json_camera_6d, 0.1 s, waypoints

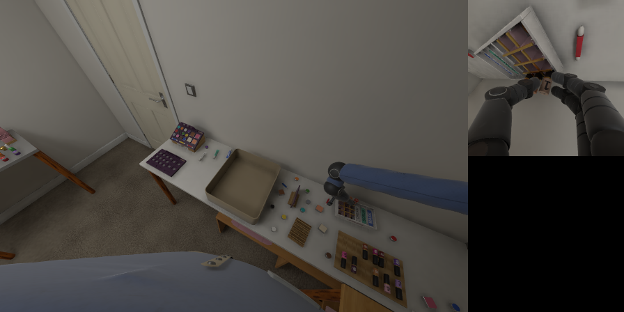R 662 254 952, 65 37 66, -50 -46 74, 20, tips 0 -22 177, 15 19 177, -15 21 178. Base. Camera 968, -1 -65 -76
{"arm": {"position": [0.662, 0.254, 0.952], "rotation": [-0.575, 0.810, 0.116, -0.495, -0.458, 0.738], "gripper": 0.020, "thumb": [0.000, -0.022, 0.177], "index": [0.015, 0.019, 0.177], "middle": [-0.015, 0.021, 0.178]}, "base": [0.000, 0.000, 0.000]}

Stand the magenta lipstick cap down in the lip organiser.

{"arm": {"position": [0.662, 0.252, 0.949], "rotation": [-0.578, 0.807, 0.120, -0.496, -0.465, 0.733], "gripper": 0.019, "thumb": [0.000, -0.022, 0.177], "index": [0.015, 0.020, 0.178], "middle": [-0.015, 0.021, 0.178]}, "base": [0.000, 0.000, 0.000]}
